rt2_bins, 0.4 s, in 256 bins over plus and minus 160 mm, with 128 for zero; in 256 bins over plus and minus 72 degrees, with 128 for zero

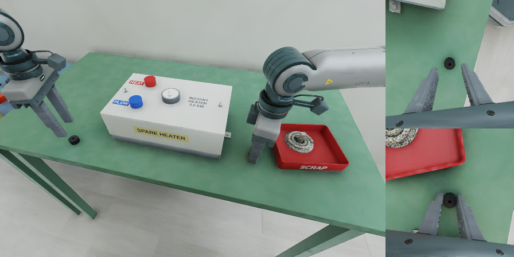R 421 -226 837, 0 0 -100, -86 51 0, 26. L 554 298 892, 0 0 -100, -100 4 0, 45. Camera 134 -11 1280, 68 -10 -73, -14 -99 0

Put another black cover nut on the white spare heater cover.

0 128 128 128 128 128 128 222 128 128 120 127 128 140 165
